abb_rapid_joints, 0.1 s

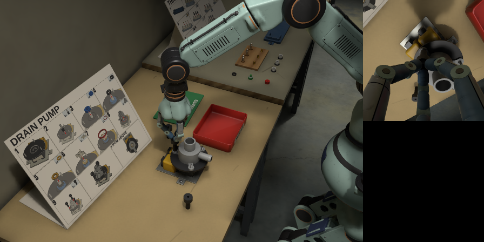R joints -37 36 82 -6 55 -166, 451 344 129, 0 0 -100, -90 -43 0, 7, tips 0 -11 147, 11 5 147, -9 5 147. Torso joints 272. Base. Camera -73 1094 976, 42 -63 -65, -83 -56 1
MoveAbsJ [-36.7,36.4,81.8,-5.9,55.2,-165.6], vmax, fine, tool0;
g_MoveTo 6.9;
Set_thumb [0.0,-11.5,146.8];
Set_index [11.1,4.7,146.6];
Set_middle [-9.5,5.2,146.7];
Set_torso [272.3];
Set_base [0.0,0.0,0.0];

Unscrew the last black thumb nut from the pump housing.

MoveAbsJ [-36.7,36.2,81.6,-5.8,55.9,-167.2], vmax, fine, tool0;
g_MoveTo 12.9;
Set_thumb [0.0,-14.4,148.3];
Set_index [13.7,7.8,149.2];
Set_middle [-12.0,5.5,148.3];
Set_base [-0.1,0.0,0.0];
